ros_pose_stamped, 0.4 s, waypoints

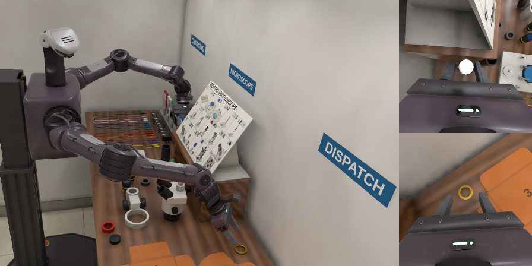R 649 -517 69, 53 -30 -79, -51 -86 -1, 63. L 628 110 189, 0 -50 -87, -100 0 0, 43. Base. Camera 133 -1339 942, 33 83 -45, 94 -31 11
right_pose: {position: {x: 0.6494, y: -0.5168, z: 0.0691}, orientation: {x: 0.912, y: -0.250, z: 0.315, w: 0.080}}
right_gripper: {position: 0.0628}
left_pose: {position: {x: 0.6284, y: 0.1096, z: 0.1890}, orientation: {x: 0.683, y: -0.683, z: 0.183, w: 0.184}}
left_gripper: {position: 0.0428}
base: {forward: 0.0000, left: 0.0000, turn_left: 0.000}

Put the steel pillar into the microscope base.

right_pose: {position: {x: 0.6495, y: -0.5167, z: 0.0691}, orientation: {x: 0.912, y: -0.250, z: 0.315, w: 0.081}}
left_pose: {position: {x: 0.6284, y: 0.1090, z: 0.1869}, orientation: {x: 0.682, y: -0.684, z: 0.184, w: 0.180}}
left_gripper: {position: 0.0158}
